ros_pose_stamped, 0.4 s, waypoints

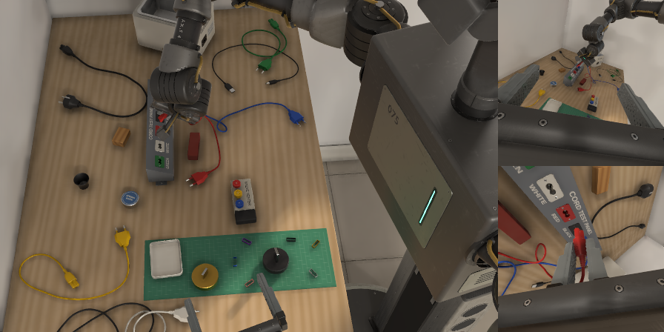R 428 -536 126, 24 -57 -79, 81 -34 48, 16. L 451 67 366, 4 -100 -7, -100 -4 2, 110. Camera 540 442 1263, -18 -55 -82, -95 31 0
right_pose: {position: {x: 0.4282, y: -0.5356, z: 0.1265}, orientation: {x: 0.817, y: 0.476, z: -0.044, w: 0.322}}
right_gripper: {position: 0.0157}
left_pose: {position: {x: 0.4508, y: 0.0673, z: 0.3656}, orientation: {x: 0.533, y: -0.500, z: 0.486, w: 0.479}}
left_gripper: {position: 0.1100}

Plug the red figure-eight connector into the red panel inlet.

right_pose: {position: {x: 0.4294, y: -0.5382, z: 0.0905}, orientation: {x: 0.774, y: 0.523, z: -0.101, w: 0.342}}
right_gripper: {position: 0.0000}
left_pose: {position: {x: 0.4497, y: 0.0666, z: 0.3667}, orientation: {x: 0.533, y: -0.501, z: 0.486, w: 0.479}}
